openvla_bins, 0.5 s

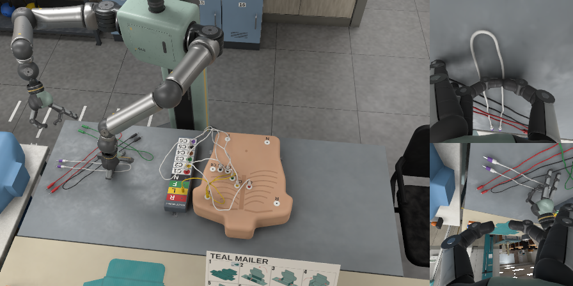R -658 -67 1724, 23 90 38, 91 -33 23, 22, tips 0 -21 129, 23 100 131, 0 19 131, -23 102 129. L -444 123 1870, -11 52 85, -15 83 -53, 0, tips 0 10 128, 23 -96 135, 0 -4 130, -23 -88 140. Base. Camera 1571, -2 -59 -81

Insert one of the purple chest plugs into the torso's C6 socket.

128 128 128 128 128 128 45 128 128 128 128 128 128 128 128 128 128 128 128 122 101 93 128 128 128 0 128 131 131 128 134 131 128 123 133 128 129 129 128 128 128
